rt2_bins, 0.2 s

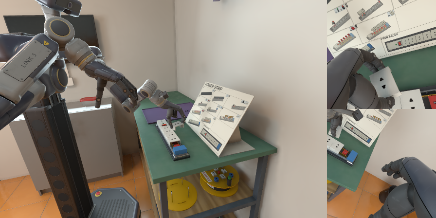R 322 -261 312, 0 0 -100, 98 17 0, 96, tips 15 -12 123, 21 106 124, 4 106 125, -13 107 122, -28 104 102. L 535 -4 102, 11 -18 -98, -86 -50 -1, 50, tips 15 -14 124, 24 -79 125, 6 -79 125, -10 -43 56, -22 -41 51. Base. Camera 484 -765 454, -2 95 -33, 100 0 -6

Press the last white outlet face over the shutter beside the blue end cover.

0 128 128 128 128 128 128 0 128 128 128 128 128 128 128 128 128 128 128 128 128 128 128 124 93 124 127 127 101 163 128 128 128 128 128 128 128 128 128 128 128 128 128 128 128 128 128 128
